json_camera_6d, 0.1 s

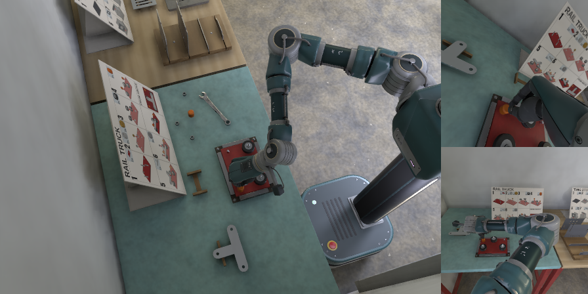R 64 120 1249, -1 42 91, -100 9 -5, 0, tips 14 40 125, 17 51 125, 6 44 70, -10 41 62, -21 40 56. Base. Camera 1245, 0 -42 -91
{"arm": {"position": [0.064, 0.120, 1.249], "rotation": [0.098, 0.904, -0.417, -0.995, 0.086, -0.047], "gripper": 0.000, "thumb": [0.014, 0.040, 0.125], "index": [0.017, 0.051, 0.125], "middle": [0.006, 0.044, 0.070], "ring": [-0.010, 0.041, 0.062], "little": [-0.021, 0.040, 0.056]}, "base": [0.000, 0.000, 0.000]}

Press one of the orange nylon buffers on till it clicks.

{"arm": {"position": [0.051, 0.089, 1.235], "rotation": [0.096, 0.903, -0.419, -0.995, 0.085, -0.046], "gripper": 0.011, "thumb": [0.015, 0.024, 0.125], "index": [0.016, 0.067, 0.126], "middle": [0.006, 0.043, 0.073], "ring": [-0.010, 0.040, 0.065], "little": [-0.021, 0.040, 0.058]}, "base": [0.000, 0.000, 0.000]}
